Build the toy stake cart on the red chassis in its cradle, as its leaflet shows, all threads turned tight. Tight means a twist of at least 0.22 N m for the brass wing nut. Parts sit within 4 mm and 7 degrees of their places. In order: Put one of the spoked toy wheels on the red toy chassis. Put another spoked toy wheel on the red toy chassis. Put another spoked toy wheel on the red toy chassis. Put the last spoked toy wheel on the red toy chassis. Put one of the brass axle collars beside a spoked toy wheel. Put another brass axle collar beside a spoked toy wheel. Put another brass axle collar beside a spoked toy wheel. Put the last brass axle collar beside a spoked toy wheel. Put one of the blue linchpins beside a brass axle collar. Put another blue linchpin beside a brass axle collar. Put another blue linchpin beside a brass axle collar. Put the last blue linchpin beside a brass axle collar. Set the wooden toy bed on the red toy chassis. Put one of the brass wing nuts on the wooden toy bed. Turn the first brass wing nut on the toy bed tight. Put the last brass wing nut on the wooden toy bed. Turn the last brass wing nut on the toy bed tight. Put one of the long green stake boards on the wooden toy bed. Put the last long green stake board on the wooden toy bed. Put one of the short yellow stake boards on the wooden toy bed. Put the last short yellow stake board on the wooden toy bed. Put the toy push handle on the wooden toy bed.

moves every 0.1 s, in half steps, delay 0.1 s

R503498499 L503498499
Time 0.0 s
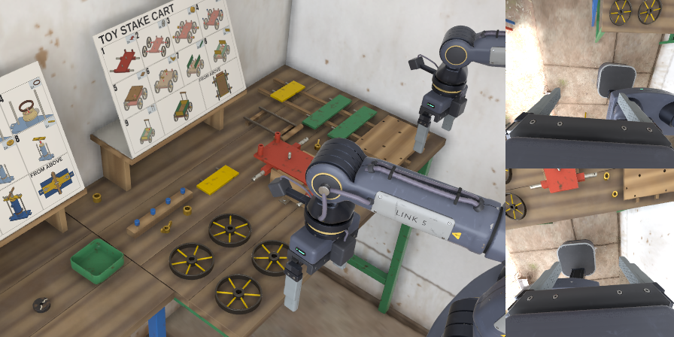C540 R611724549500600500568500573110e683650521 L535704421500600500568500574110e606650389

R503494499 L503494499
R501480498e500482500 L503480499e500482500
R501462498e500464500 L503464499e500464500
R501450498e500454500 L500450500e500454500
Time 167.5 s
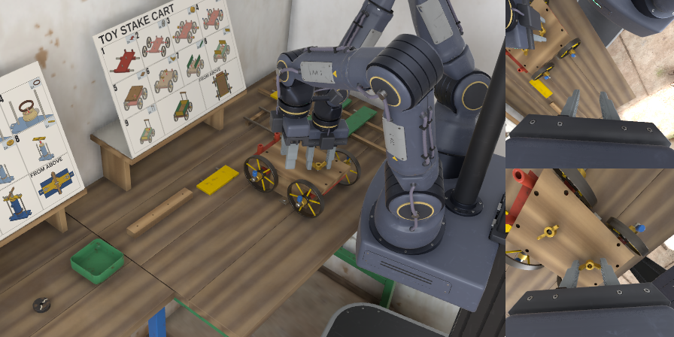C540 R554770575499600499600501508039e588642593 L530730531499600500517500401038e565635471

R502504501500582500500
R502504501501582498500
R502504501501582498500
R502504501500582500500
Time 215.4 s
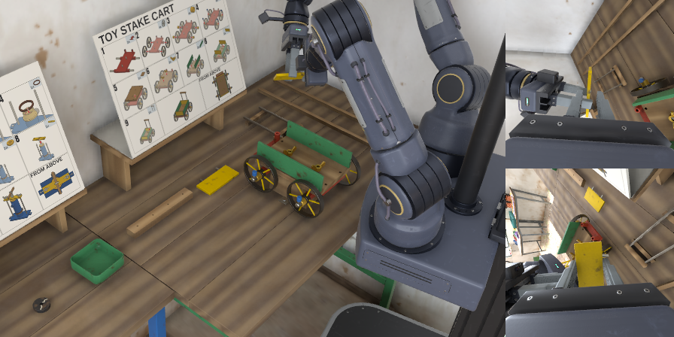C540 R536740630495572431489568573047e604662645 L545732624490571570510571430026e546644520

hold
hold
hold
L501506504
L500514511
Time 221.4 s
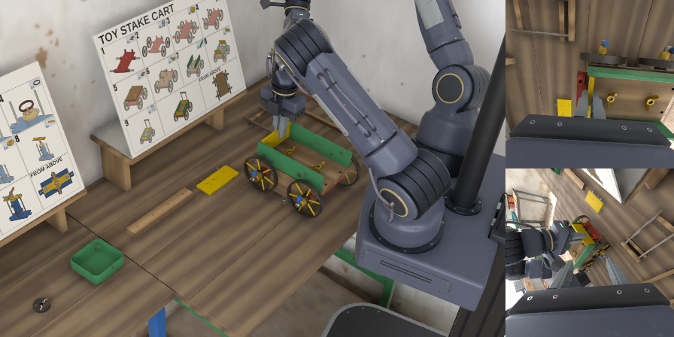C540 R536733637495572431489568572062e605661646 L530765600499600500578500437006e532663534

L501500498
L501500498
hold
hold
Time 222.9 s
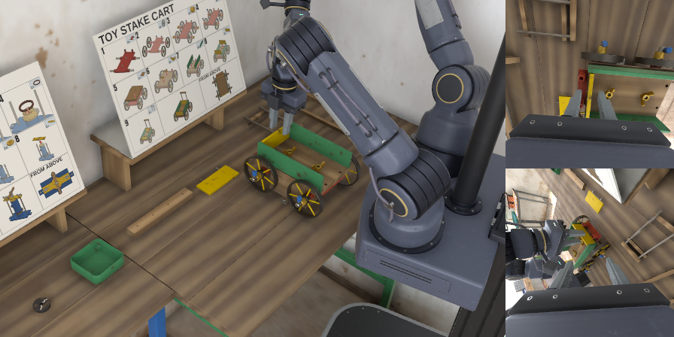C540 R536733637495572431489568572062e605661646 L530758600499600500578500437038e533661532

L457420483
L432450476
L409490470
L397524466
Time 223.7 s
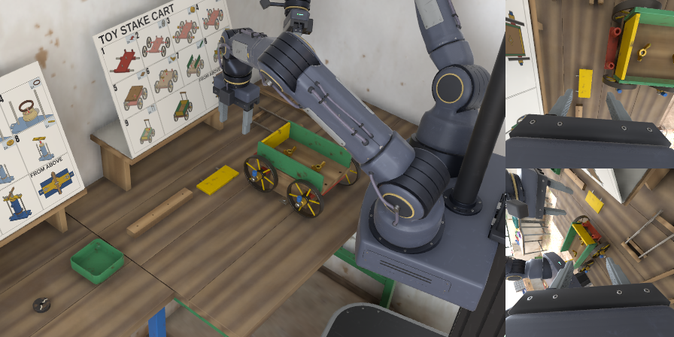C540 R536733637495572431489568572062e605661646 L499755590500600500578500437064e525665522

L475610491
L487598493502498501500
L493580495
L497556497
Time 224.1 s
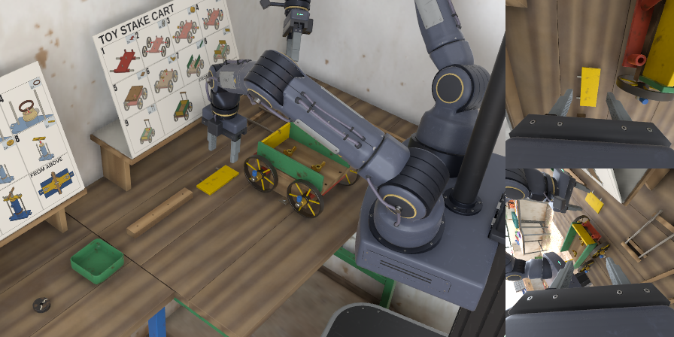C540 R536733637495572431489568572062e606661646 L494777589500600500578500437064e519676525

L501536498
L501518498
hold
hold
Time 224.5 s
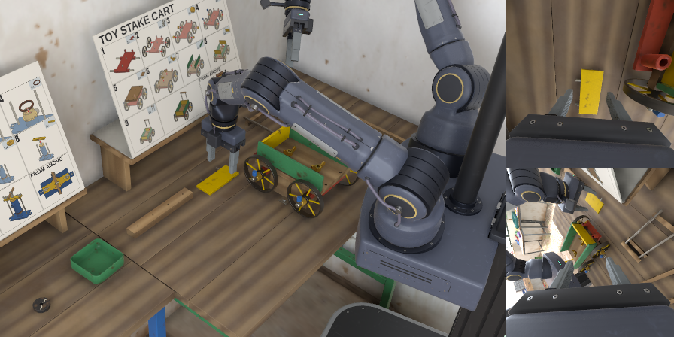C540 R536733637495572431489568572062e606661646 L494784589500600500578500438064e517681527

hold
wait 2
L501508496
L502518494
L502530494
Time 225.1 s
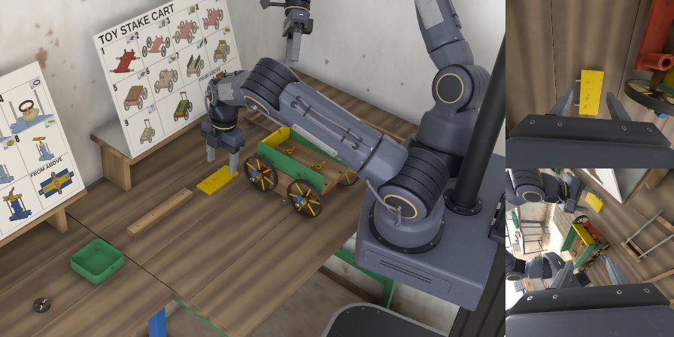C540 R536733637495572431489568572062e606661646 L494785589500600500578500438064e517682528

L502534494
L502532494
L502526494
L501516496500502500500
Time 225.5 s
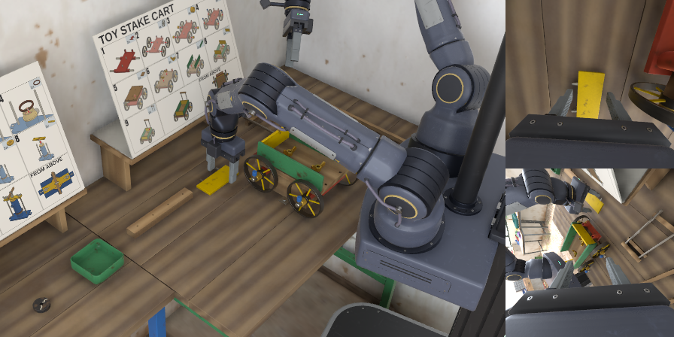C540 R536733637495572431489568572062e605661646 L494792588500600500578500438064e516685529

L499508496500502500460
L501504496500500500460
L501500498500500500460
hold
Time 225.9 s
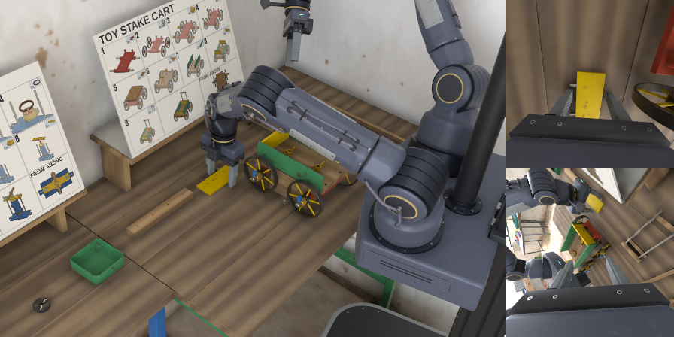C540 R536733637495572431489568572062e606661646 L494794587500600500578500437064e516687529

hold
L503500499500500500460
L501500498500500500490
L501500498500500500490
R502498494502498501464 L501498496500500500490
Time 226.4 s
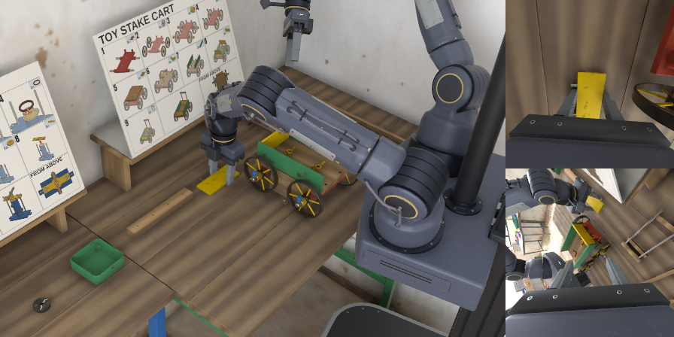C540 R536733637495572431489568572062e605661646 L494794588500600500578500437047e516687529

R506496477508494507500 L501486496
R510492453516490516500 L501470496500498500500e500488489
R516484425525484526500 L503448491501496498500
R519482405531480532500 L502434477499490496500
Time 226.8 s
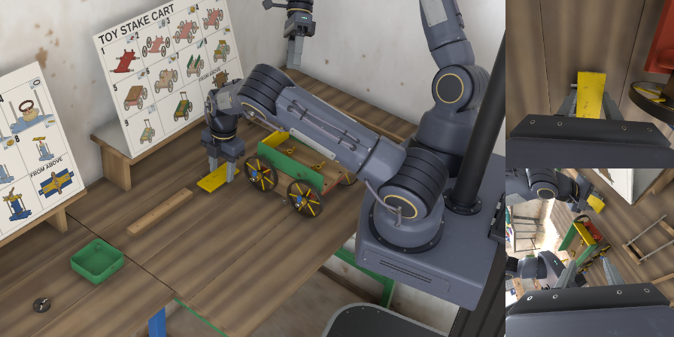C540 R538732631493577436480561576043e608657643 L494790587500600500578500438047e516686528

R517482396534476535500 L504422453496478486500
R513484390537474539500 L506416430493466478500
R503486389540472542500 L506412417492460476500
R496488391542474542500 L508414418492460476500
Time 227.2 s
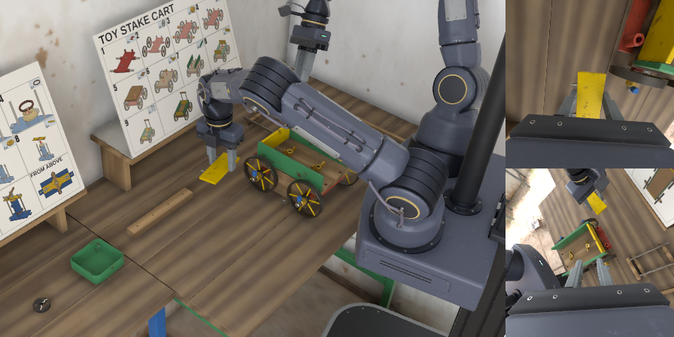C540 R540729609480587456453532583026e620643631 L495774577511599498587489453047e517676519

R485494393544472543500 L505412419492458476500
R476498392544470545500 L505412419492460474500
R471500401540472542500 L506420428493464476500
R472498412537476539500 L505428436495468479500
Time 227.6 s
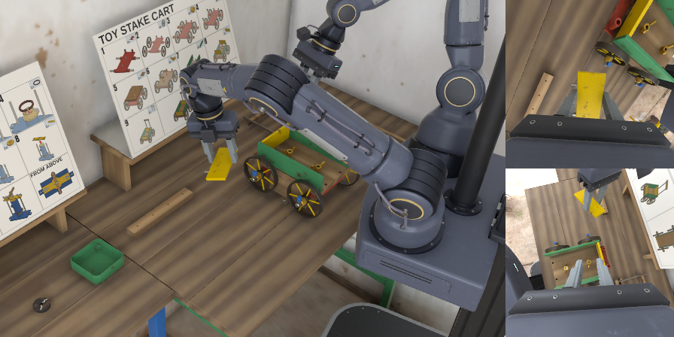C540 R537729587459589477433488574026e625636620 L495756560528596498594472480047e519666505

R473498420532478535500 L506440447495472483500
R475498426529478531500 L504454459496478488500
R476500434528480529500 L504466470495486490500
R477500439528482529500e472488416 L504472478496488492500
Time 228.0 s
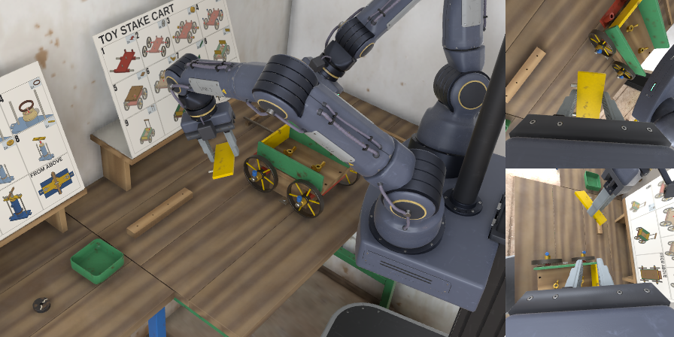C540 R531728570442581489429457556026e619632608 L496745550538592501592462498047e522661496

R472502441526482528500 L502480484498490495500
R467504444526482528500 L502486488499494497500
R464508447524482528500e442512454 L503490492499496497500
R455510442527480531500e424524463 L504494495
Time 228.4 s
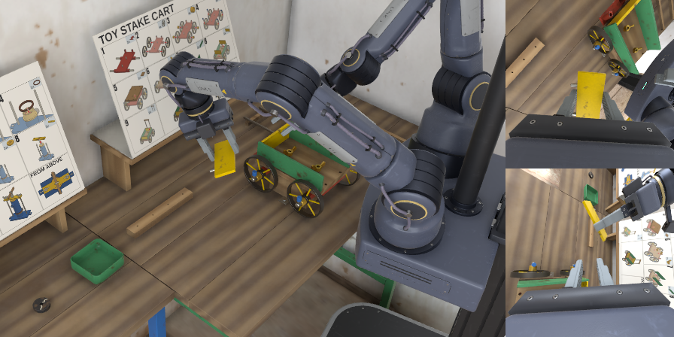C540 R524730558428569495434434536026e612631592 L496741547542591502591458504047e523660493

R437516431534476537500 L503496499
R435518426535476538500
R443516433530478534500
R460510456521484524500
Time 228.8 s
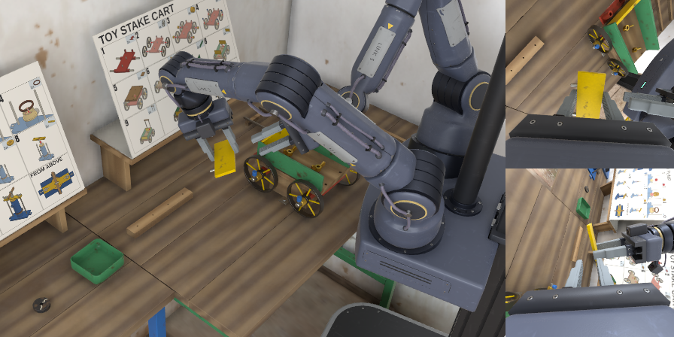C540 R512734544414551496449415508026e595638580 L496741546542591502590458505047e523659493

R477506475513490517500
R489502488507494509500
R497500497503498503500
hold
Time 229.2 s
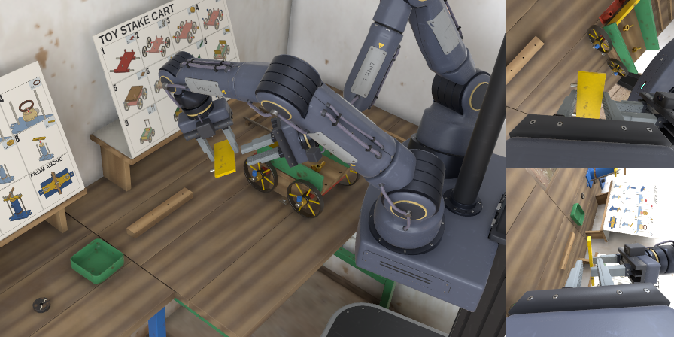C540 R507735539410543495457410497026e587644574 L496741546542591502590458505047e523659493

hold
R504498501
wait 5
R503498503 L505498504
hold
R503498503
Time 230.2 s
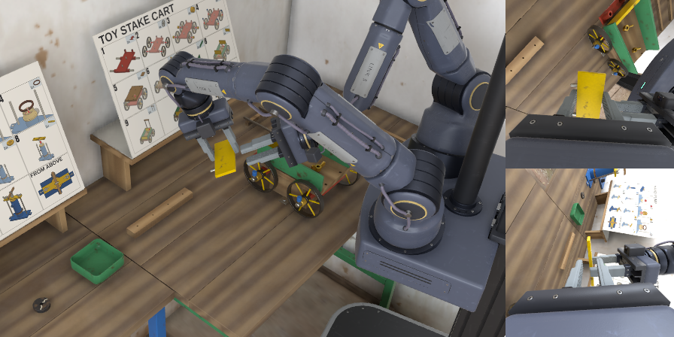C540 R506735539410543495458409497026e587644573 L496741547542591502590458505047e523659493

hold
hold
R495504502
R485508501
R472512501
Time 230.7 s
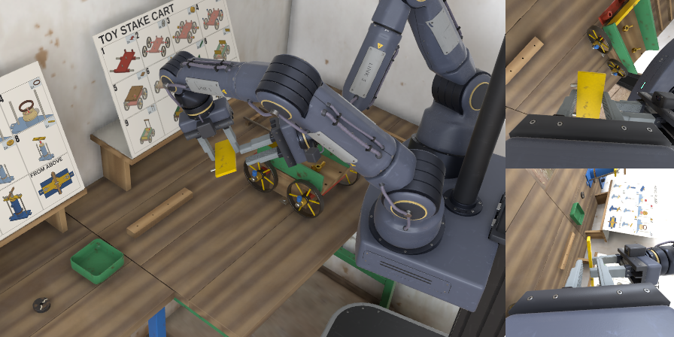C540 R506736540410542495458409497026e586644574 L496741547542591502590458505047e523659493

R468514499
R471512498
R477512498e484514490
R487506502
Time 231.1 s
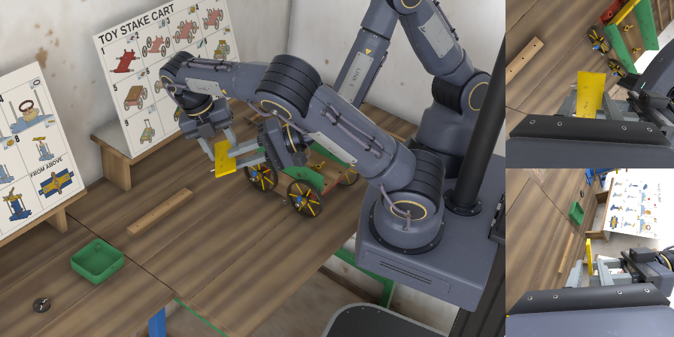C540 R499739539410543495457410497026e582647573 L496741547542591502590458505047e523659493

R494502500500500500474
hold
hold
hold
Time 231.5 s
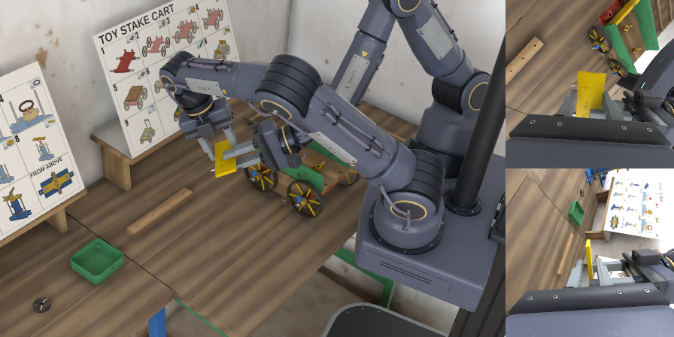C540 R497740539410543495457410497016e581649572 L496741547542591502590458505047e523659493

hold
hold
L502498501500500500515
hold
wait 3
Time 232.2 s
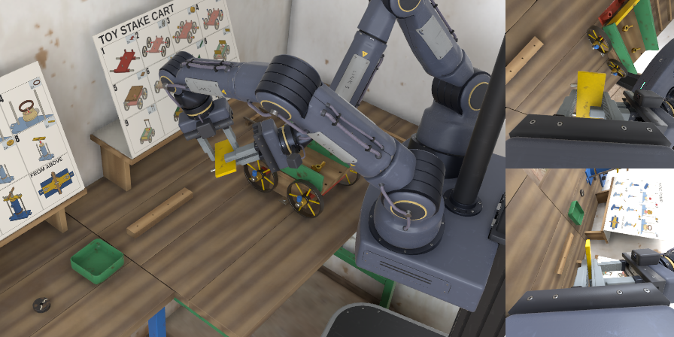C540 R497740539410543495457410497006e581649572 L496741547543590502590457505047e523659493

hold
L502496501
L497484501
R503496503 L491470501
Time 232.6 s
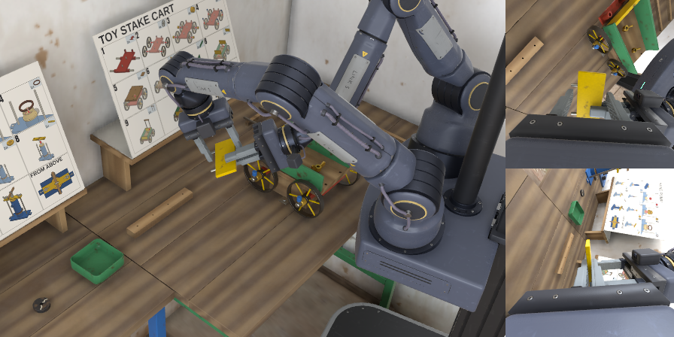C540 R497740539410543495457410497006e581649572 L496740547542591502590457505062e523659493

R511484506498506493500 L487462500
R524470511496512482500 L485462499
R551470518492518470500 L490470499
R573482528488522462500 L496482501
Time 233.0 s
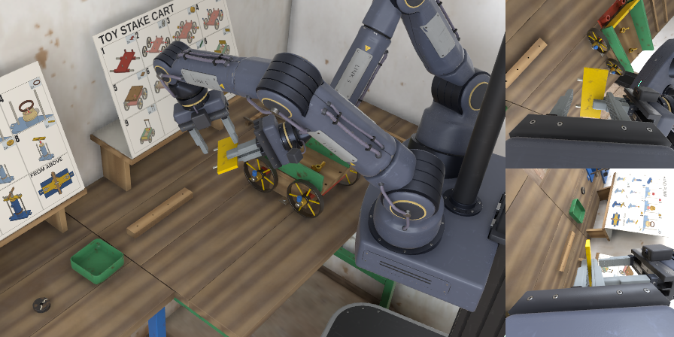C540 R499737540412548498452412501006e585645572 L493734547542591503590457505062e524659494

R592496532485524459500 L499490502
R604508535486526457500
R612518537486528455500
R614522538487526453500
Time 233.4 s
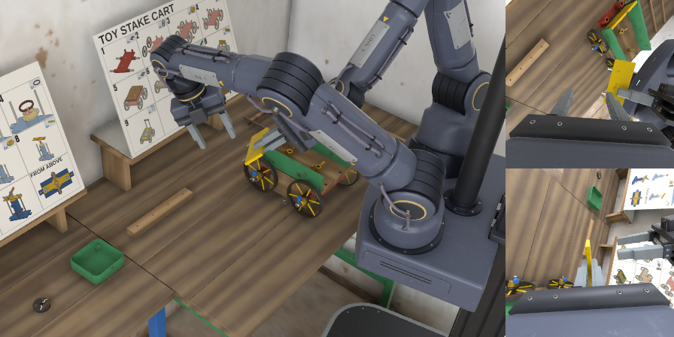C540 R516735547429571505431430519006e599636577 L492731547542591503590457505062e524659494

R614522538487526453500
R612522537486526455500
R615524536487528453500
R615528536487526453500
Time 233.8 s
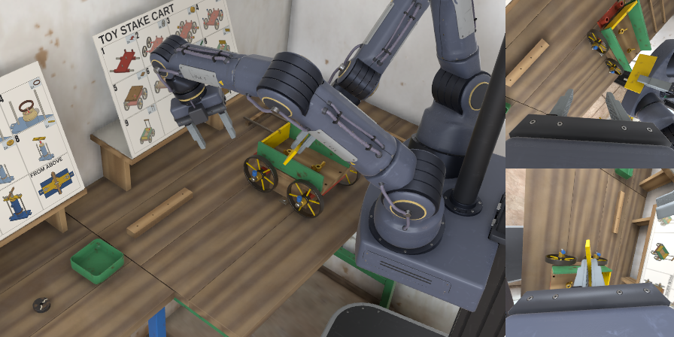C540 R539740554457590508418457539006e605633589 L492731547542590502590457505062e524659494

R603540532486526455500
R586554526487524459500
R564558518490520467500
R539554509493512476500
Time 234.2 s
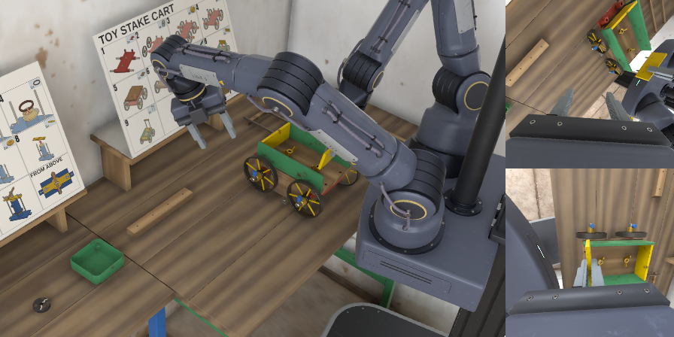C540 R558746559484599504418484555006e606634598 L492731547542591502590458505062e524659494

R520538505496508486500
R510524501498504493500
R506510502
hold
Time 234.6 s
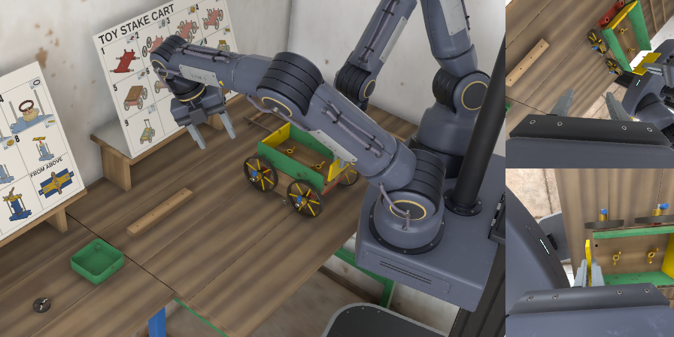C540 R565756561499600500422499563006e598637598 L492731547542591502590457505062e524659494

R502500501500500500500
hold
hold
hold
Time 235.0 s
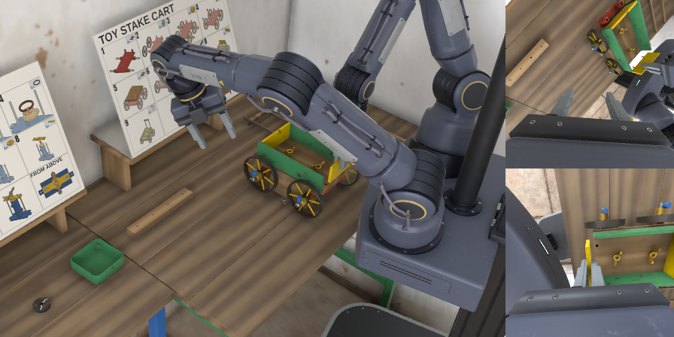C540 R565757561500600500422500563006e598637598 L492731547542591502590458505062e524659494

hold
R501500503
R499502504
R497504503
R495506502
R494506504
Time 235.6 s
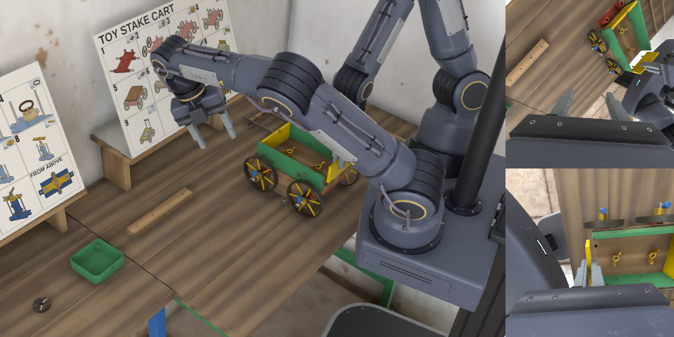C540 R564758562500600500422500563006e597638598 L492731547542591502590457505062e524659494

R496506505500502500500
R496506505
R495508507
R494508506
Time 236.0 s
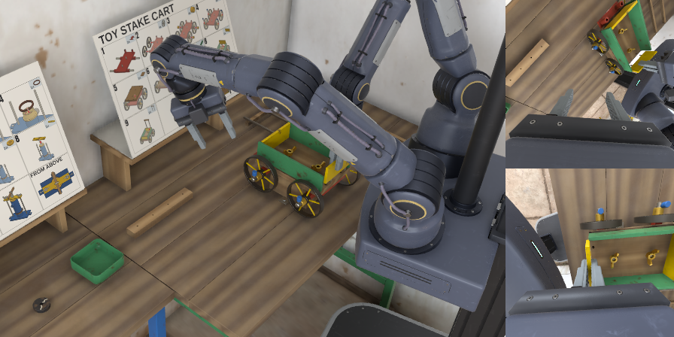C540 R563759563500600500423500563006e595639598 L492731547542591502590457505062e524659494

R496506505
R496506505
R496508505
R499510504
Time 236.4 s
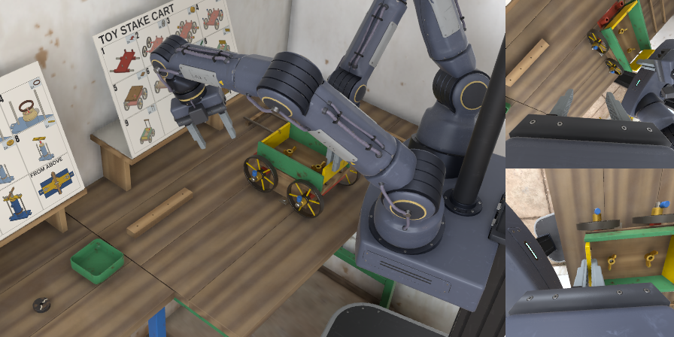C540 R561761564500600500423500563006e594640598 L492731547542591502590458505062e524659494

R500510500
R503510499
R503510499
R502510501
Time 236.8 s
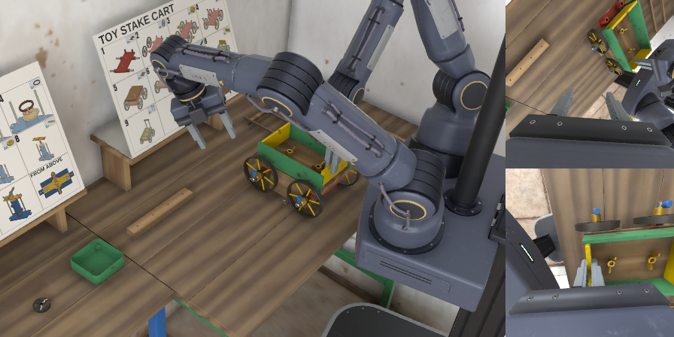C540 R561764564500600500423500563006e591641597 L492731547542591502590458505062e524659494

R502508501
R502506501
R504506501
hold
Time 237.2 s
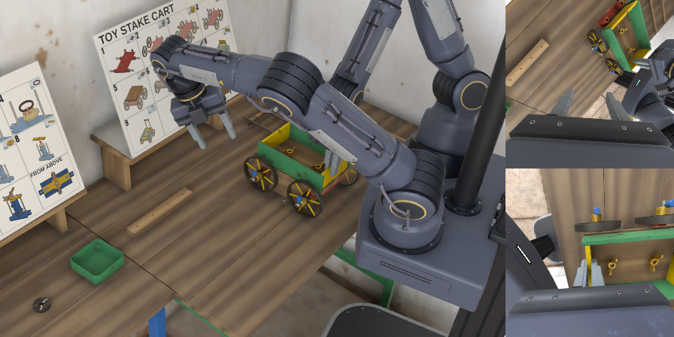C540 R561765564500600500423500563006e590642597 L492731547542591502590457505062e524659494

R502498501
hold
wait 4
R502500501500500500511
hold
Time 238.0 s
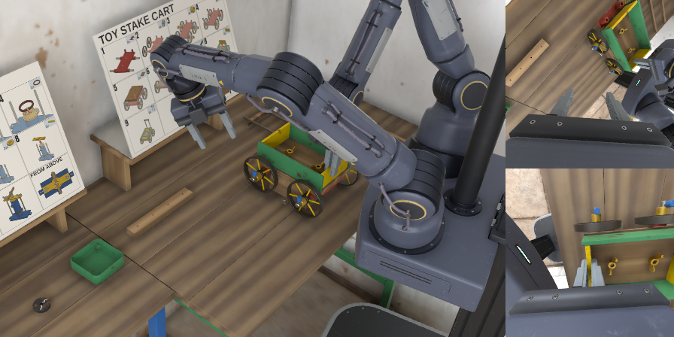C540 R561765564500600500423500563006e590642597 L492731547542591502590457505062e524659494

hold
hold
R504498499 L504498501500500500534
R504488499 L507500511500508506500
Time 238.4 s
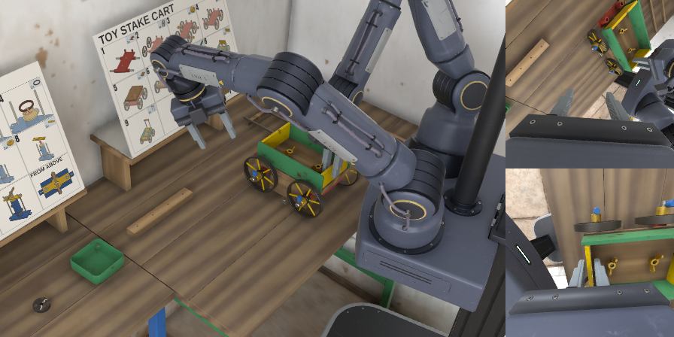C540 R561765564500600500423500563017e590642597 L492731547542591502590457505062e524659494

R504472501 L514502526500520513500
R507460517 L524504547499536521500
R516454539 L531506564496548528500
R527460569 L534510578497556533500
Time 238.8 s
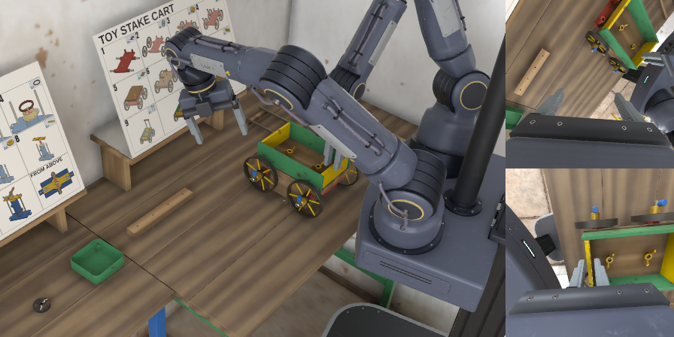C540 R561759566500600500423500563017e594640599 L495733553532595495594467488096e525657497

R535474595 L533512581498558535500
R538484609 L533516586498560537500
R541488608 L532516585498560535500
R540486609 L532522590498562535500
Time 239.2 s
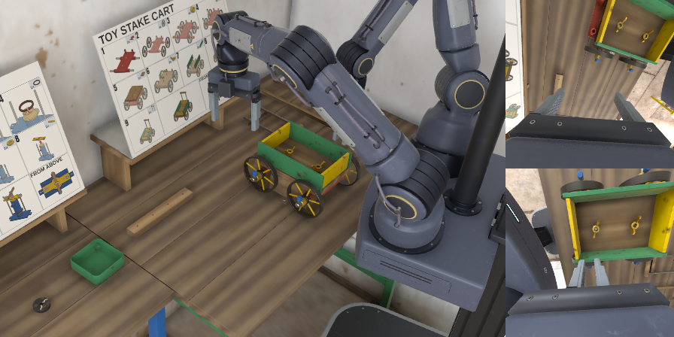C540 R568754586500600500423500563017e609636611 L502736570503599485586490450096e530654509

R540486609 L531526592498560535500
R539486607 L531528593498558535500
R539486607 L530530595498560535500
R538484609 L530530595498560535500
